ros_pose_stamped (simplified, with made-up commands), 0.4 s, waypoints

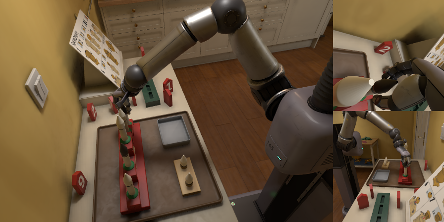R 542 -307 141, -1 0 -100, 63 -78 -1, 30, tips 13 18 105, 20 60 105, 5 61 105, -8 34 55. Base. Camera 471 297 666, -10 -72 -68, -98 20 -6
pose: {position: {x: 0.5424, y: -0.3066, z: 0.1414}, orientation: {x: -0.943, y: -0.334, z: 0.005, w: 0.003}}
gripper: {position: 0.0303}
thumb: {thumb_x: 0.0126, thumb_y: 0.0178, thumb_z: 0.1045}
index: {index_x: 0.0200, index_y: 0.0605, index_z: 0.1052}
middle: {middle_x: 0.0055, middle_y: 0.0610, middle_z: 0.1050}
ring: {ring_x: -0.0084, ring_y: 0.0342, ring_z: 0.0550}
base: {forward: 0.0000, left: 0.0000, turn_left: 0.000}

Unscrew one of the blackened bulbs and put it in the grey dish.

pose: {position: {x: 0.5448, y: -0.3055, z: 0.1418}, orientation: {x: -0.994, y: 0.111, z: 0.000, w: -0.001}}
gripper: {position: 0.0302}
thumb: {thumb_x: 0.0127, thumb_y: 0.0180, thumb_z: 0.1045}
index: {index_x: 0.0198, index_y: 0.0612, index_z: 0.1057}
middle: {middle_x: 0.0054, middle_y: 0.0608, middle_z: 0.1050}
ring: {ring_x: -0.0084, ring_y: 0.0342, ring_z: 0.0548}
base: {forward: -0.0001, left: 0.0002, turn_left: 0.000}
